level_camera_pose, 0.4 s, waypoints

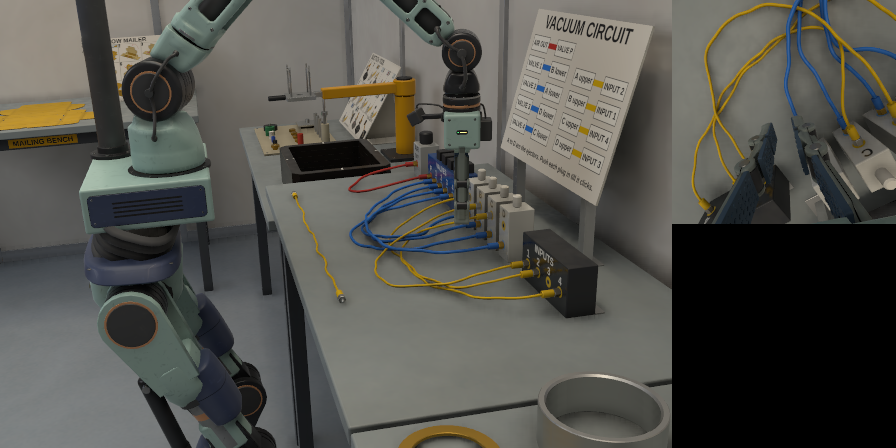R 202 453 1297, 0 100 0, 13 0 99, 23. Base. Camera 564, -2 34 94, 100 5 0
R550613574500600500513500599023 B500500500

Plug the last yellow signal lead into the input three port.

R526610563500600500563500577049
